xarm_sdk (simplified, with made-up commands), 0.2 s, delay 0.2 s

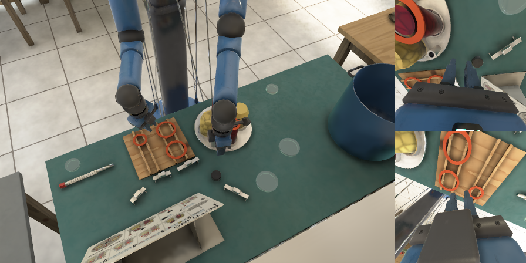R 341 -269 134, -10 21 -97, 49 -84 -23, 20. L 538 -72 115, 0 0 -100, 96 -30 -1, 24. Base. Camera 972 -371 1013, -50 24 -83, 44 90 0
right.set_servo_cartesian([340.5, -268.5, 133.6, -166.6, -1.1, 30.2])
right.set_gripper_position(177)
left.set_servo_cartesian([537.9, -72.1, 115.3, -179.7, -0.1, 72.8])
left.set_gripper_position(213)
base.move(0.0, 0.0, 0.0)

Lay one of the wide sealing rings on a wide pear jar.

right.set_servo_cartesian([305.0, -352.3, 116.8, -167.0, -0.8, 30.3])
left.set_servo_cartesian([461.0, -132.1, 93.2, -179.7, 0.1, 66.6])
base.move(-0.1, 0.1, 0.0)
